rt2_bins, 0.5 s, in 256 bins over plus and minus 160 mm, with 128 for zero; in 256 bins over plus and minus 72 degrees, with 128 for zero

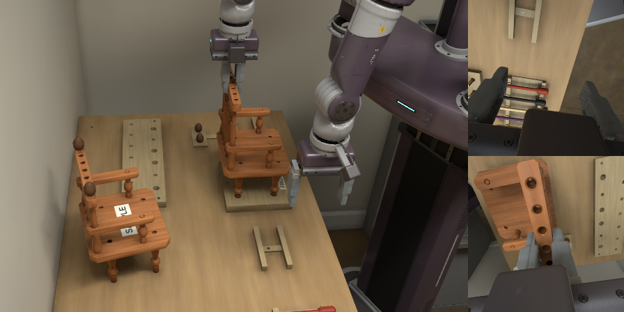R 377 -215 299, 0 0 -100, 91 -41 0, 17. L 361 83 203, 0 0 -100, -91 42 -1, 90. Base. Camera 970 667 925, -45 -65 -61, -84 53 6

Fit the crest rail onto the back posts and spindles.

0 129 127 122 128 128 128 255 128 128 128 128 128 128 11 128 128 128
